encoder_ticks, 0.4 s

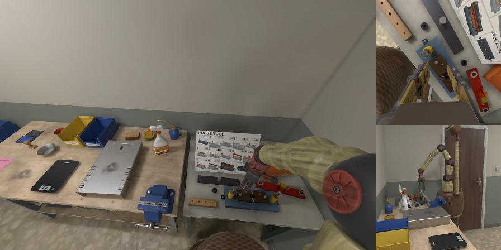R joints 16 -11 34 119 1 38 -73, 388 -99 1018, 0 1 -100, 83 -56 0, 46. Torso joints 255. Base. Camera 57 195 1752, 73 3 -68, 5 -100 0
2233,1922,2431,3406,2062,2480,1212,46,255,0,0,2048

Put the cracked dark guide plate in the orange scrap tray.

2345,1971,2461,3382,2048,2428,775,72,255,0,0,2048
